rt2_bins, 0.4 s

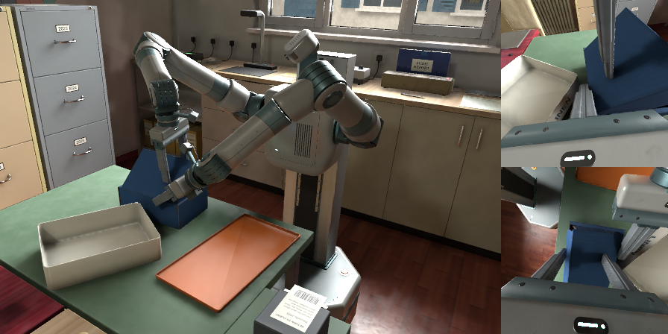R 540 -203 885, -13 -1 -99, 99 9 -14, 89. L 641 -186 828, 8 -78 -62, -100 -10 0, 0. Base. Camera 1377 597 1401, -78 -49 -40, -54 84 3

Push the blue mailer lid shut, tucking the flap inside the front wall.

0 122 127 115 132 92 128 79 128 128 128 128 128 128 255 128 128 128
